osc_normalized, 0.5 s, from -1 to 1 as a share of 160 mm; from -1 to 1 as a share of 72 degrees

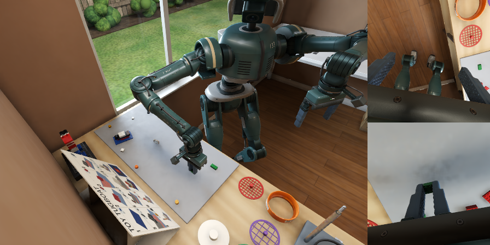R 379 -391 53, 0 0 -100, -86 -51 0, 15. L 475 21 310, 0 0 -100, 0 -100 0, 110. Base. Camera 851 -540 797, -71 18 -68, 28 96 -4

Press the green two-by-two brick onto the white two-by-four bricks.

[-0.623, -0.509, 0.083, -0.009, -0.019, -0.074, 1.00, 0.000, 0.000, 0.000, 0.000, 0.000, 0.000, -1.00, 0.000, 0.000, 0.000]
